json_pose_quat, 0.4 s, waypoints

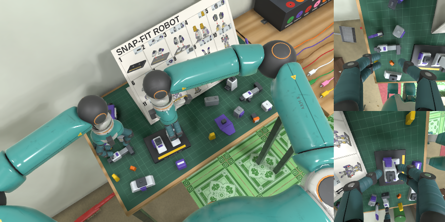R 449 13 84, -5 -2 -100, -100 -8 5, 34, tips 0 -24 144, 12 26 146, -12 27 146. L 449 190 96, 0 3 -100, 9 -100 -3, 37, tips 0 28 145, 12 -27 147, -12 -26 147. Base. Camera 64 62 898, 48 -6 -88, -34 -93 -12
{"right": {"position": [0.449, 0.013, 0.084], "rotation": [0.023, 0.735, -0.678, -0.013], "gripper": 0.034, "thumb": [0.000, -0.024, 0.144], "index": [0.012, 0.026, 0.146], "middle": [-0.012, 0.027, 0.146]}, "left": {"position": [0.449, 0.190, 0.096], "rotation": [0.015, -0.999, -0.045, 0.000], "gripper": 0.037, "thumb": [0.000, 0.028, 0.145], "index": [0.012, -0.027, 0.147], "middle": [-0.012, -0.026, 0.147]}, "base": [0.000, 0.000, 0.000]}

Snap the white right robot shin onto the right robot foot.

{"right": {"position": [0.467, -0.033, 0.121], "rotation": [0.020, 0.657, -0.753, -0.013], "gripper": 0.049, "thumb": [0.000, -0.033, 0.145], "index": [0.012, 0.033, 0.146], "middle": [-0.012, 0.032, 0.146]}, "left": {"thumb": [0.000, 0.027, 0.145], "index": [0.012, -0.027, 0.146]}}
